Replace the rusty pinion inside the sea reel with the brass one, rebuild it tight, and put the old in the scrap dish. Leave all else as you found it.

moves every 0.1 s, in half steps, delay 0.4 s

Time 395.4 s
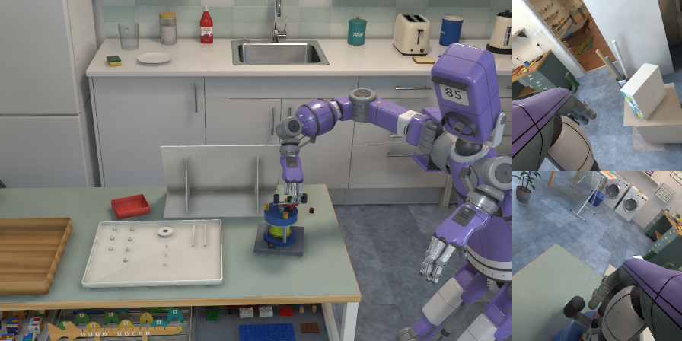C528 R537746678500600500507500400024t515527624i523566625m506566625r490540566e595689737 L605691516500600500583500556096t515512623i521394624m504394625r487393622e677690503

R509502478i499494499m500498499
R522504496500494500500i500498500
R515498505500464500500m500501501
R505498503500430500500
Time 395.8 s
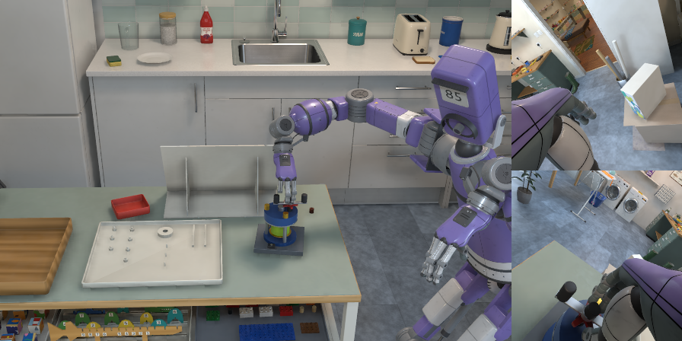C528 R531746680501600500508500400029t515527624i525572626m507570626r490540566e590689733 L605691516500600500583500556096t515512623i521394624m504394625r487393622e678690503

R498500499500412500500
R499500497500412500500e439494434
R501500498501442498500
hold
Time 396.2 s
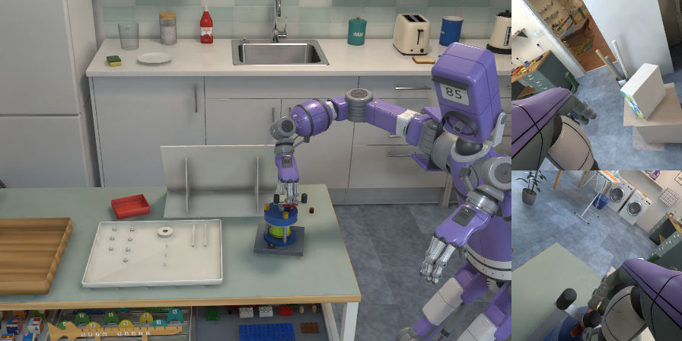C528 R533746677500600500517500401025t515527624i524566625m506566625r490540566e590688733 L605691516500600500583500556096t515512623i521394624m504394625r487393622e677690503

hold
R500500500500500500500
Rt500501500i500497500m500497500
R498500499500502500500t500504500i500495500m500495500
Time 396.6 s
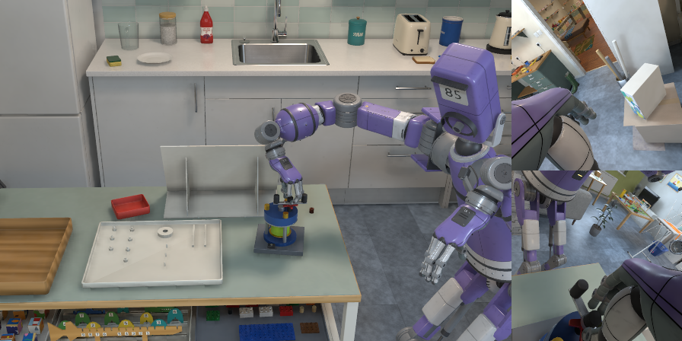C528 R533746677500600500566500425025t515527624i524566625m506567625r490540566e579688721 L605691516500600500583500556096t515512623i521394624m504394625r487393622e677690503

R499500502500504500500i500495500m500495500
R499500502500508500500i500495500m500495500
R499500502500514500500t500503501i500496500m500496500
R499500502500526500500i500499500
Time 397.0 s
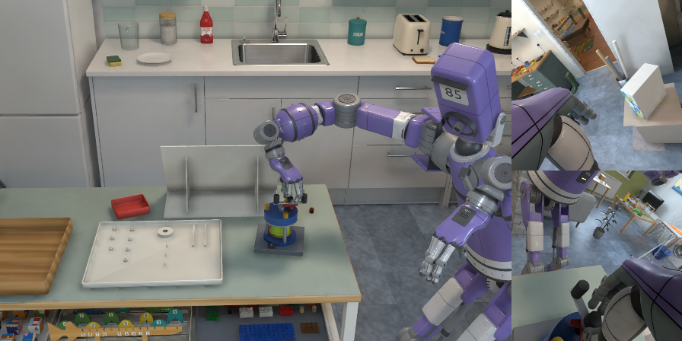C528 R533746677500600500567500426024t515527624i524566625m506566625r490540566e579688721 L605691516500600500583500556096t515512623i521394624m504394625r487393622e677690503

R499500502500536500500t500504500m500499499
R501502503500550500500t500504498i499495498m500496498
R502502501500560500500t501510497i499492498m500493497r500501498
R502500501499566502500t502513495i498490497m499491496r500500497
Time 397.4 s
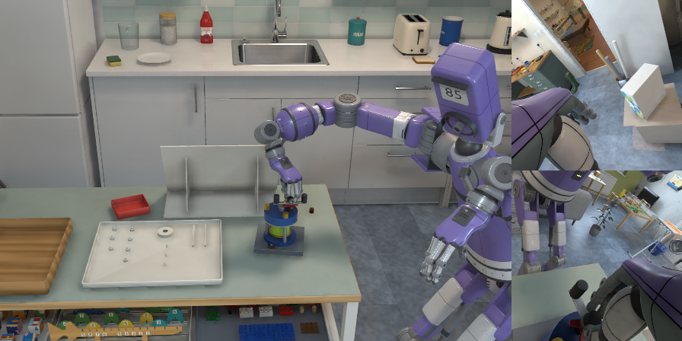C528 R533746677500600500563500422015t515531624i524561626m506561626r490540566e580688722 L605691516500600500583500556096t515512623i521394624m504394625r487393622e677690503

R499500502499568502500t503517494i498491497m499489495
R499498502500568500500t504517494r500500497e547494539
R499498502500566500500r500500497
R499498502499570502500t507516495
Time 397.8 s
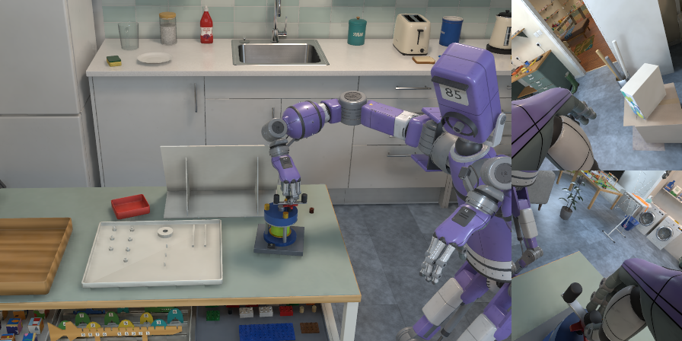C528 R533746677501600500534500406013t514532624i524559625m507561626r490540566e586689729 L605691516500600500583500556096t515512623i521394624m504394625r487393622e677690503

R497498501499566502500r500500497
R497498501499552502500
R499500502500490500500t509516495m499487495r500501497
hold
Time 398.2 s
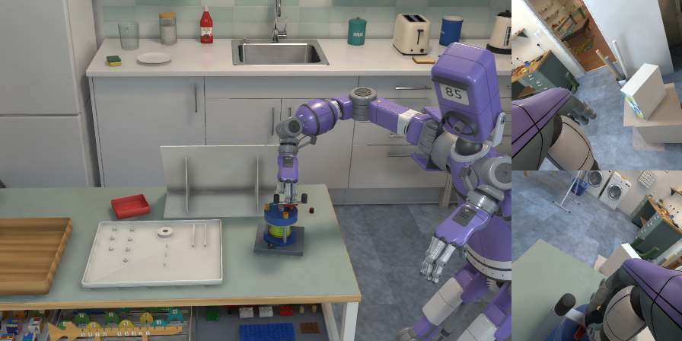C528 R533746677501600500486501401010t512534624i524557625m506561625r490541562e596688737 L605691516500600500583500556096t515512623i521394624m504394625r487393622e677690503

hold
Rr500501499
hold
Rt506512496i499495498m500490496
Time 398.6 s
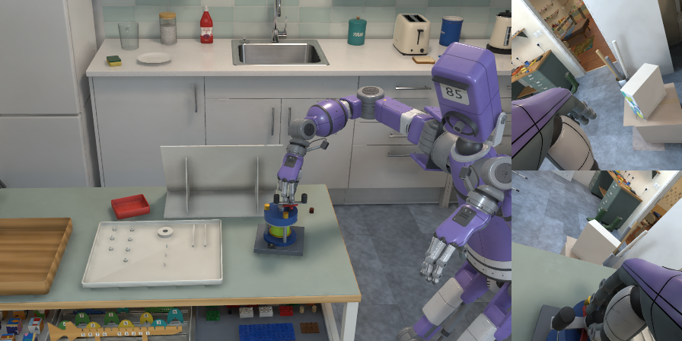C528 R534746677500600500456500410010t511534623i524556625m506562626r490541559e601689741 L605691516500600500583500556096t515512623i521394624m504394625r487393622e677690503

Rt502504499i500498500m500497499
Rt500499500i500501500m500501500r500499501
R500500500t500499500i500501500
R500500500502500501500t500498500i499502500m500502500
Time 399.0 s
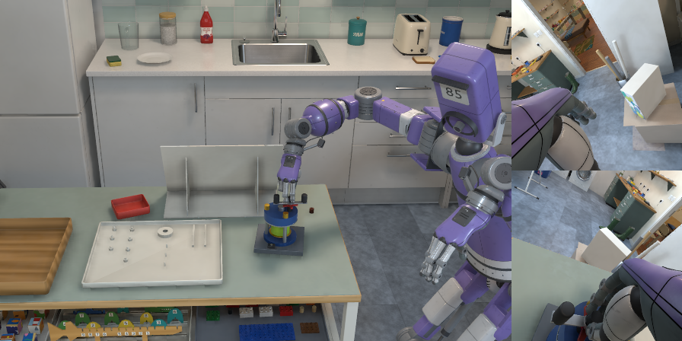C528 R533746677501600500468500405010t513534624i524557625m506561626r490542557e600689740 L605691516500600500583500556096t515512623i521394624m504394625r487393622e677690503

Rt500498500i499502500m500502500
R500498500t501495500i500507500m500505500r500500501
Rt502496500i500508499m500504499r500499504
R500492500i500508499r500499506
R500476500i500503500m500500499r500499506
R502458505500506500500t501499501i500500501r500500504
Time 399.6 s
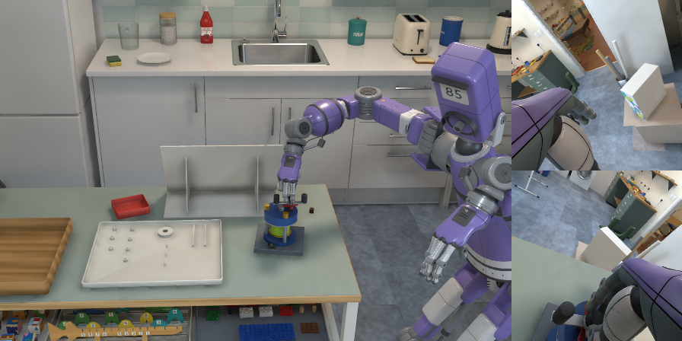C528 R534746677500600501468501405016t512531624i524560625m506564626r490541558e600689740 L605691516500600500583500556096t515512623i521394624m504394625r487393622e677690503

R515456532500524500500r500500503
R529464562500544500500
R539482582500562500500
R544500591500574500500
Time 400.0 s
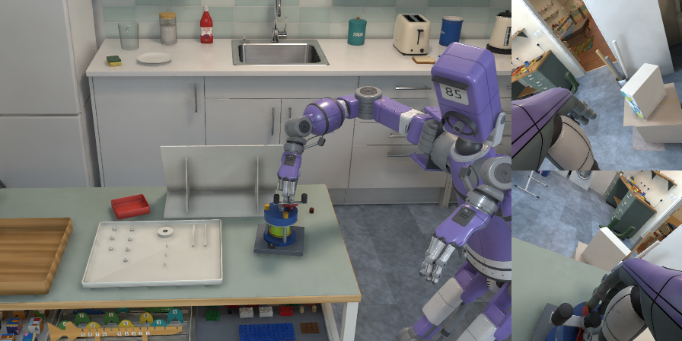C528 R533744677500600501468501405025t514528624i524568624m506567625r490540563e600688740 L605691516500600500583500556096t515512623i521394624m504394625r487393622e677690503

R545514594500582500500
R544516596500586500500e610528522
R543518593500586500500e599528512
R542522590500582500500e585524505 Le500498500
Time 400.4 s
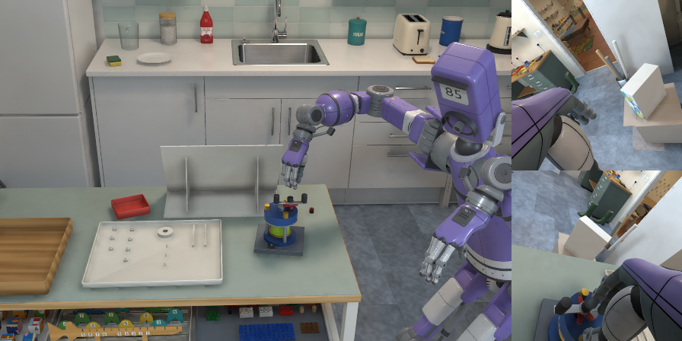C528 R538737688500600501443501418025t515527625i524567625m506567625r490540566e613690747 L605691516500600500583500556096t515512623i521394624m504394625r487393622e677690503

R538538584500576500500e573516501 Le498500499
R533558573500566500500
R525580553500548500500
R515592532500530500500
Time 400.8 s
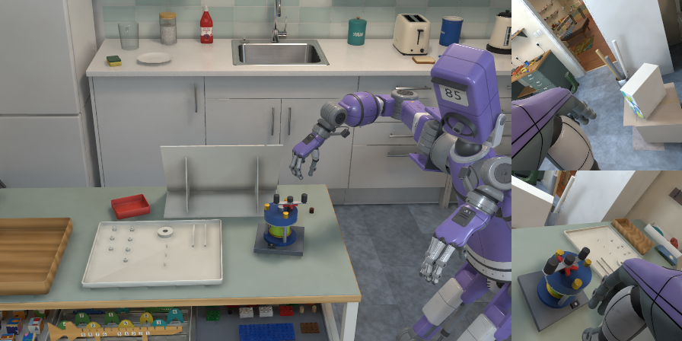C528 R546739705500600500410500457025t515527625i524567625m506567625r490540566e635695752 L605691516500600500583500556096t515512623i521394624m504394625r487393622e678690503

R506600514
R502596505
R500578500
R500552500
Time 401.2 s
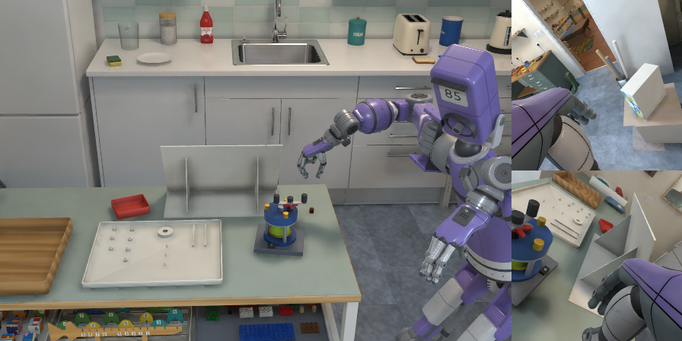C528 R555751723500600500401500510025t515527625i524567625m506567625r490540566e647697752 L605691516500600500583500556096t515512623i521394624m504394625r487393622e677690503

R501528498e493514496
R500510500e499514497
Re503508499
hold
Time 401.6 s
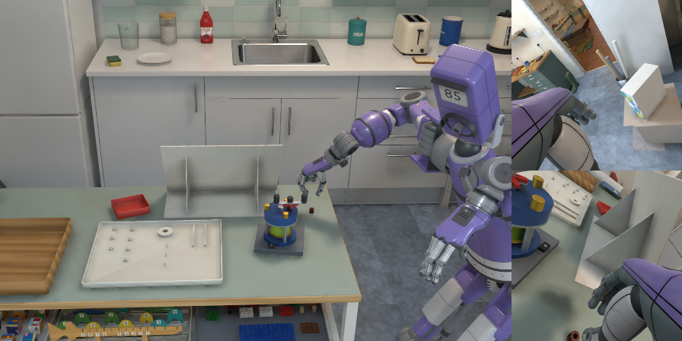C528 R555770724500600500401500516025t515527625i524567625m506567625r490540566e644697752 L605691516500600500583500556096t515512623i521394624m504394625r487393622e677690503

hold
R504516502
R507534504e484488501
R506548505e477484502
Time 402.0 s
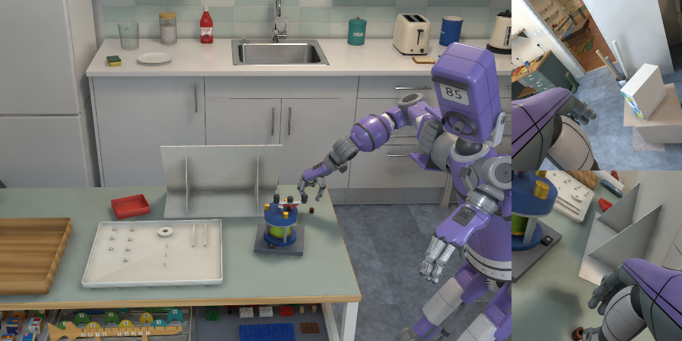C528 R555773724500600500401500516025t515527625i524567625m506567625r490540566e643699752 L605691516500600500583500556096t515512623i521394624m504394625r487393622e677691503

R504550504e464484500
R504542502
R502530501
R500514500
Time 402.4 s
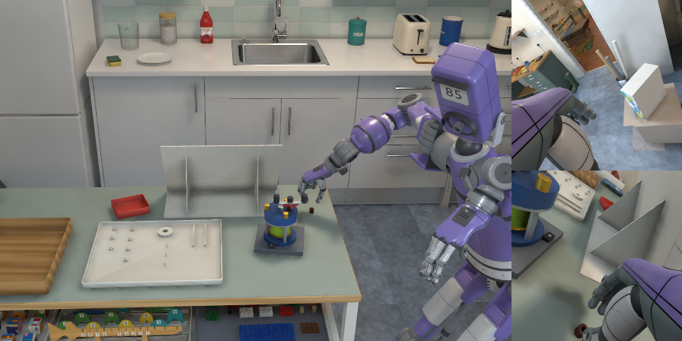C528 R556777725500600500401500516025t515527625i524567625m506567625r490540566e642698752 L605691516500600500583500556096t515512623i521394624m504394625r487393622e677691503

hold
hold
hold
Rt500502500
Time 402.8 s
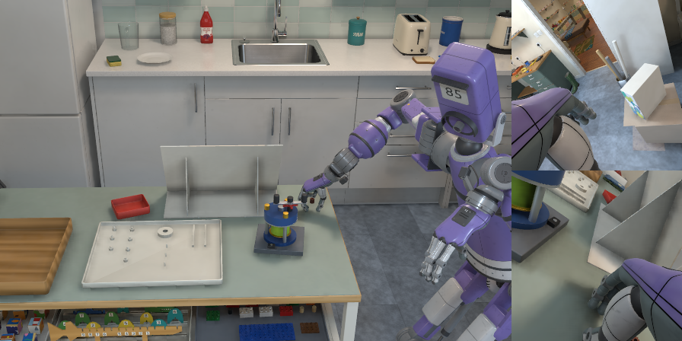C528 R557785725500600500401500516025t515527625i524567625m506567625r490540566e636696752 L605691516500600500583500556096t515512623i521394624m504394625r487393622e677691503

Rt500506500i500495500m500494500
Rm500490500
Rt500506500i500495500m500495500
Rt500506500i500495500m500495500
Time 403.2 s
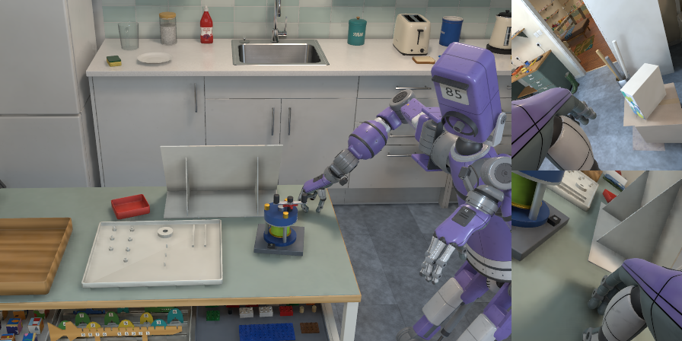C528 R557786725500600500401500516025t515527625i524567625m506567625r490540566e636696752 L605691516500600500583500556096t515512623i521394624m504394625r487393622e677691503

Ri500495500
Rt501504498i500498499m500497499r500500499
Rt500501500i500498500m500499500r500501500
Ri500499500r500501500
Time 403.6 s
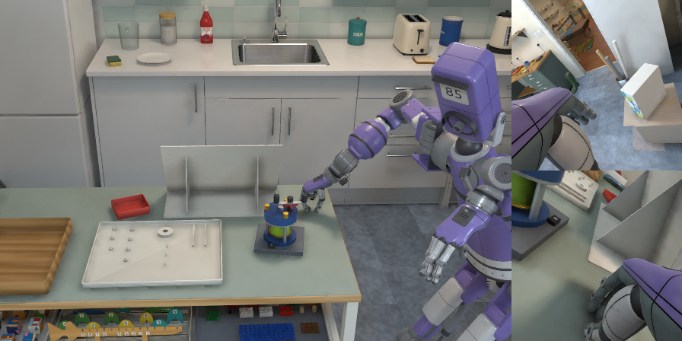C528 R557786725500600500401500516013t515533625i524562625m506560625r490540566e636696752 L605691516500600500583500556096t515512623i521394624m504394625r487393622e677691503

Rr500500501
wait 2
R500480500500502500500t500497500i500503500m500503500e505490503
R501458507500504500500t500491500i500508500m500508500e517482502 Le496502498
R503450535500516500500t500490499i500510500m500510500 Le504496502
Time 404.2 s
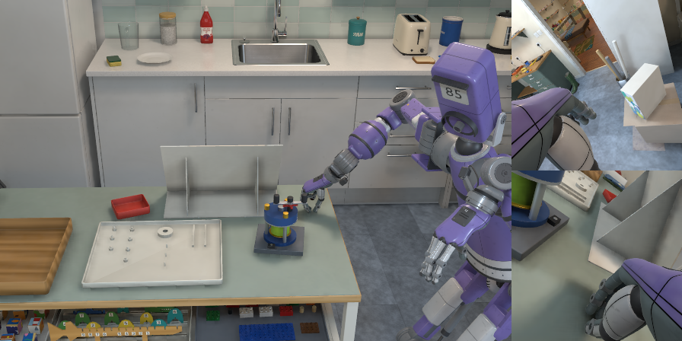C528 R557786725500600500401500516006t515537625i524558625m506557625r490541566e636696752 L605691516500600500583500556096t515512623i521394624m504394625r487393622e677691503

R508458564500528500500
R508468587500536500500t500496500
R509482589500536500500
R507490575500532500500
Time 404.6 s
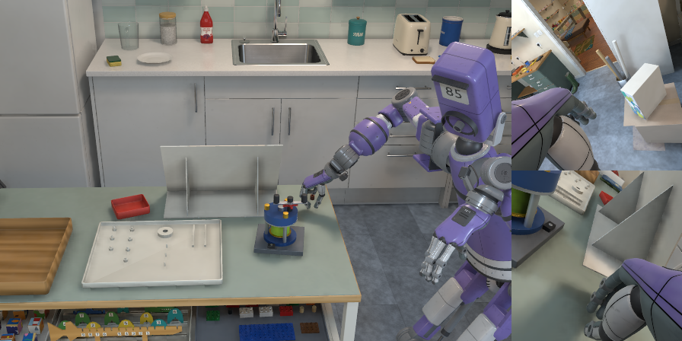C528 R557780726500600500402500518015t515532625i524562625m506562625r490540567e638694752 L605691516500600500583500556096t515512623i521394624m504394625r487393622e676691503

R505494552502524501500
R504498529
R502498510500504500500
hold
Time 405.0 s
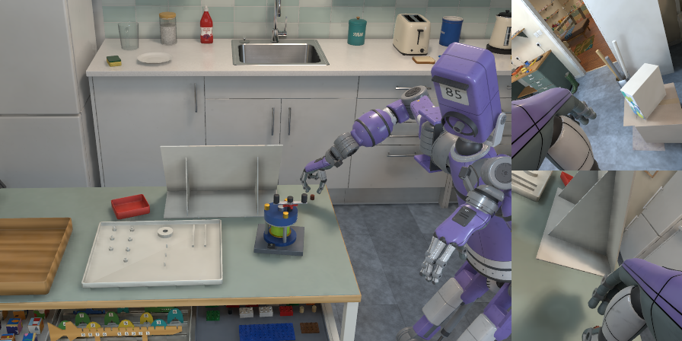C528 R559775743500600500409500542027t515526625i524567625m506568625r490540567e645692752 L605691516500600500583500556096t515512623i521394624m504394625r487393622e677690503

hold
R499518502
R499536502
R499546502e479514501
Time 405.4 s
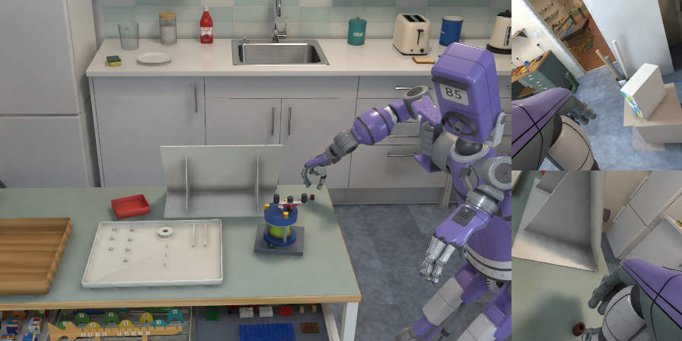C528 R559774749500600500413500549027t515526625i524567625m506568625r490540567e647692752 L605691516500600500583500556096t515512623i521394624m504394625r487393622e677690503

R497546501e475514501
R499540502e478512500
R500528500e484504501
R500514500e493502501
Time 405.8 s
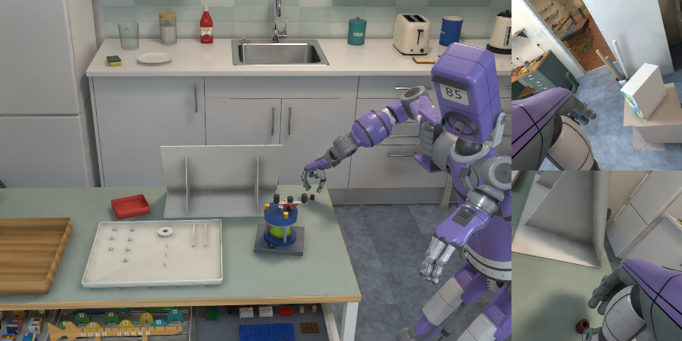C528 R559779749500600500413500549027t515526625i524567625m506568625r490540567e645693752 L605691516500600500583500556096t515512623i521394624m504394625r487393622e677690503

Re497502501
hold
hold
R501500498501498498500t500505500i500497500m500497500
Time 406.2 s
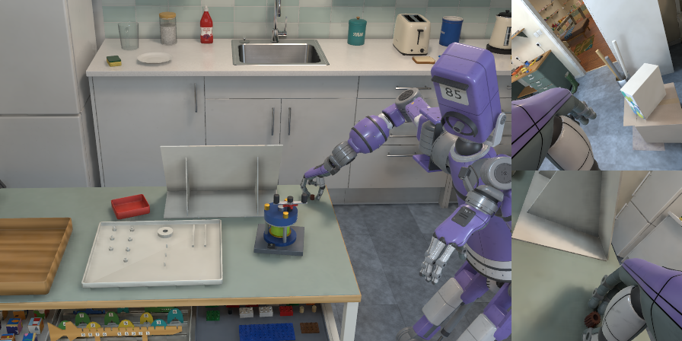C528 R559786749500600500413500549027t515526625i524567625m506568625r490540567e641695752 L605691516500600500583500556096t515512623i521394624m504394625r487393622e677690503

Rt500507500i500492500m500492500
R500500500t500507500i500490500m500490500
Rt500506500i500495500m500495500
Rt500502500i500499500m500499500
Rt501507498i499498499m500498499r500500498
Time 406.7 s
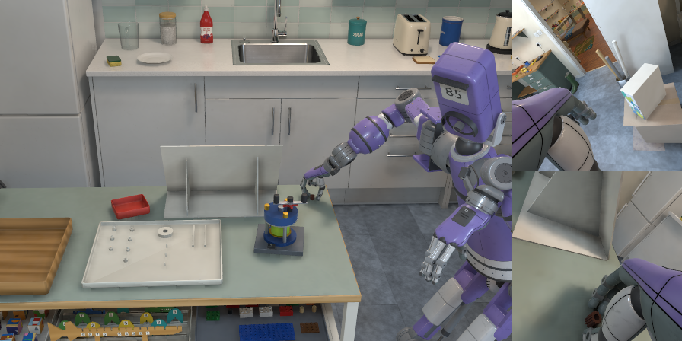C528 R559786749500600500413500548026t515527625i524567625m506567625r490540567e641695752 L605691516500600500583500556096t515512623i521394624m504394625r487393622e677690503

Rt501511497i499494499m500495498r500500497
Rt501513496i499493498m500493497
Rr500500497
Rt501511496i499494497m500493497r500500497
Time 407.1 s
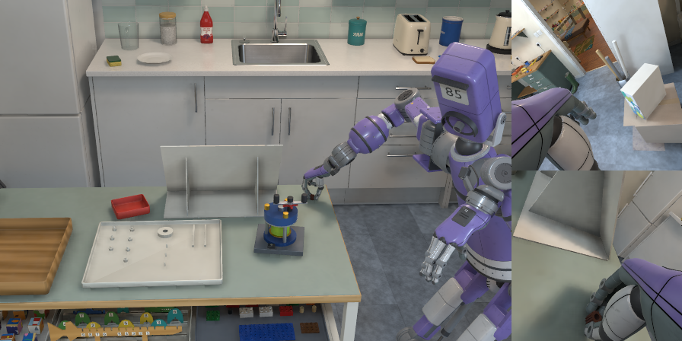C528 R559786749501600500412500548010t515534625i524559625m506559625r490540567e640695752 L605691516500600500583500556096t515512623i521394624m504394625r487393622e677690503

Ri499494498
Rr500500497
hold
R500498500r500501497
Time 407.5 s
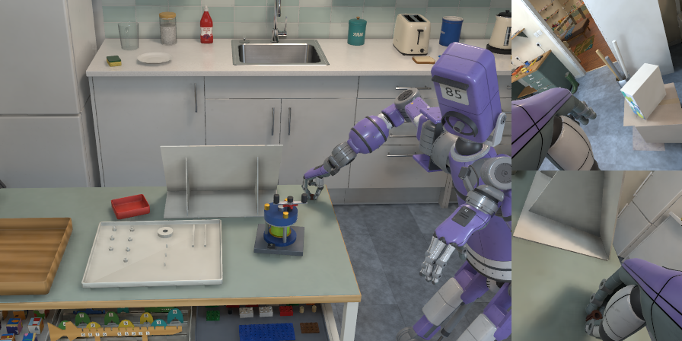C528 R559786749501600500412500548006t515537624i524557625m506558625r490540563e640695752 L605691516500600500583500556096t515512623i521394624m504394625r487393622e677690503

R500484500
R501466498500498500500
R502444496500494500500r500501498
R501426494500492500500
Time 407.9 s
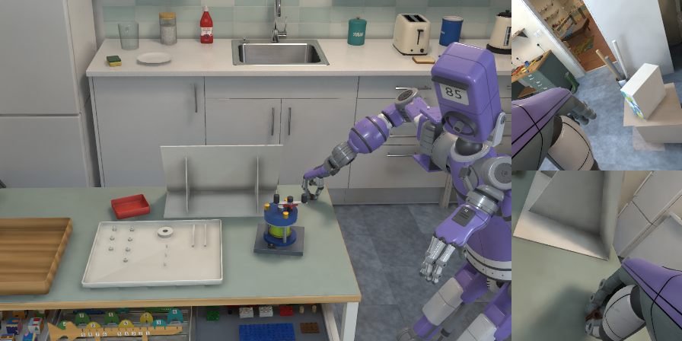C528 R559786749501600500412500548006t515537624i524557625m507558625r490540560e640695752 L605691516500600500583500556096t515512623i521394624m504394625r487393622e677690503

R501412494500488500500e544484497
R500402491500486500500r500501499
R499396488500484500500
R498394486500480500500
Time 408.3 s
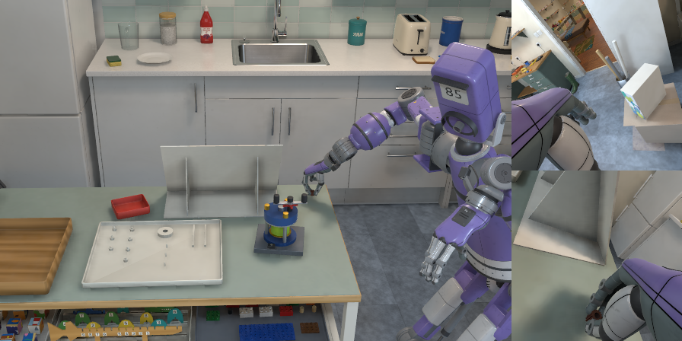C528 R559781749501600500412500547006t515537624i524557625m507558625r490541558e644693752 L605691516500600500583500556096t515512623i521394624m504394625r487393622e677690503

R494398481500474500500e524486496
R491400478500470500500e513492497
R487400473498464499500e500496500
R484400470498460499500e486496502
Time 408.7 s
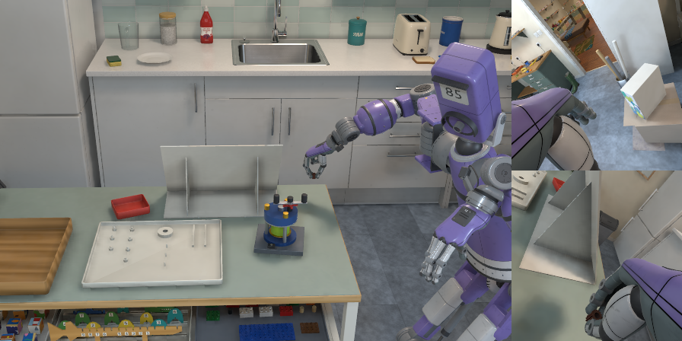C528 R559762747500600500408500539006t515537624i524557625m507558625r490543556e652689752 L605691516500600500583500556096t515512623i521394624m504394625r487393622e677690503

R480404463500454500500e471500504
R478408460500450500500e457504505
R475412456500446500500e445508506
R474420458500446500500
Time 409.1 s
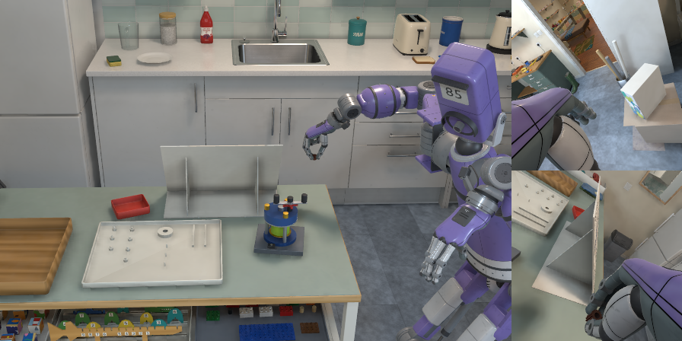C528 R557738742500600501402500518006t515537624i524557625m507558625r490543556e655686751 L605691516500600500583500556096t515512623i521394624m504394625r487393622e677690503

R479436465500456500500
R485456477499470497500
R493478487500484500500
R496492496500494500500
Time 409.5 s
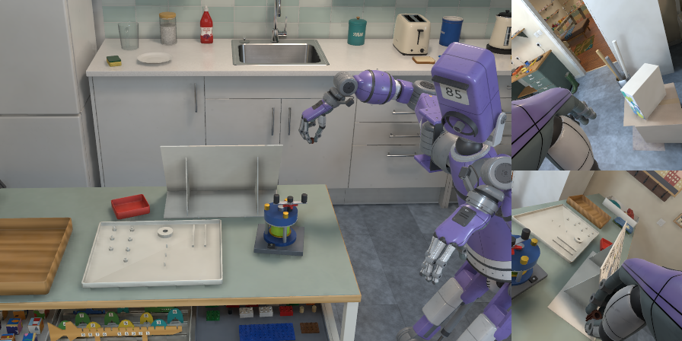C528 R553719734500600501402500483006t515537624i524557625m507558625r490543556e648687752 L605691516500600500583500556096t515512623i521394624m504394625r487393622e677690503

R500500500
hold
hold
B500499500
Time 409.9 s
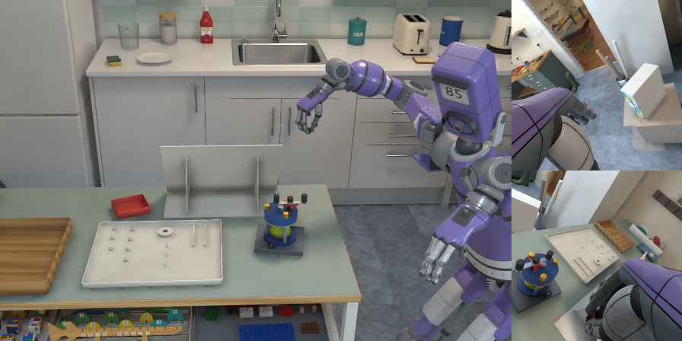C528 R550708729500600500409500459006t515537624i524557625m507558625r490543556e638687752 L605691516500600500583500556096t515512623i521394624m504394625r487393622e677690503

B499497500
B499495500
B499492500
B499490500
B498488500
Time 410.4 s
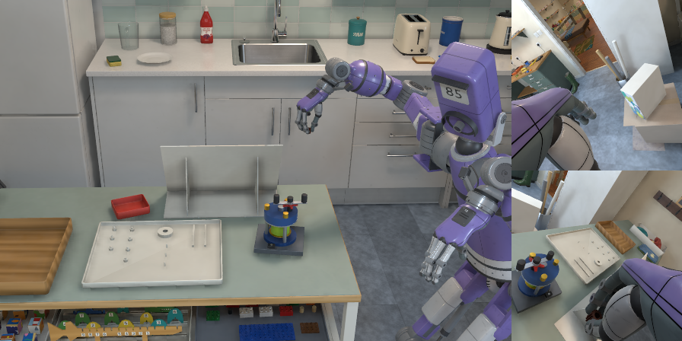C528 R550708729500600500409500459006t515537624i524557625m507558625r490543556e638687752 L605691516500600500583500556096t515512623i521394624m504394625r487393622e677690503

B497486500
B497483500
B497481500
B497480500
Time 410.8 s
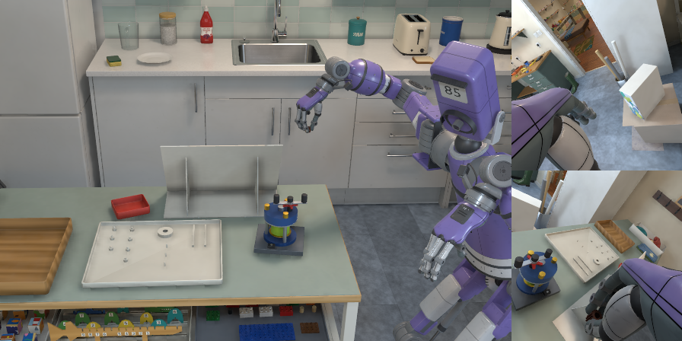C528 R549708731500600501409500459006t515537624i524557625m507558625r490543556e638687755 L604691519500600500583500556096t515512623i521394624m504394625r487393622e677690506

B497478500
B496476500
B496474500
B495472499
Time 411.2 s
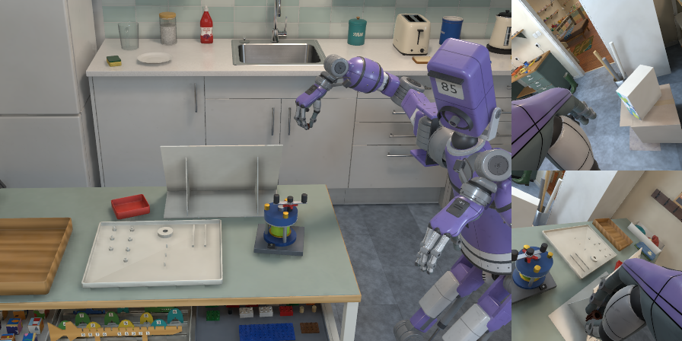C528 R549708738500600501409500459006t515537624i524557625m507558625r490543556e637687762 L604691526500600500583500556096t515512623i521394624m504394625r487393622e676690513

B495471499
B495469500
B495468500
B494466500
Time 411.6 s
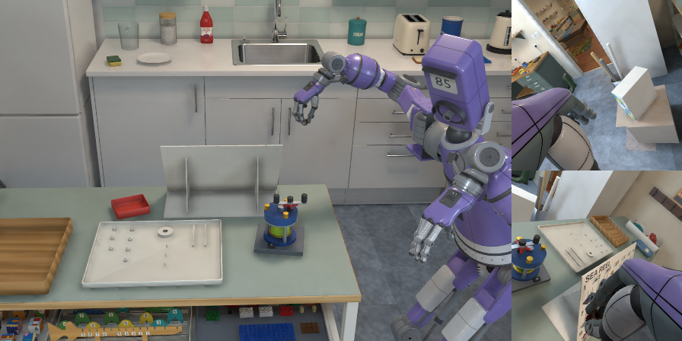C528 R548708748500600501409500459006t515537624i524557625m507558625r490543556e636687772 L603691535500600500583500556096t515512623i521394624m504394625r487393622e675690523

B494465500
B494463500
B494461500
B494461500
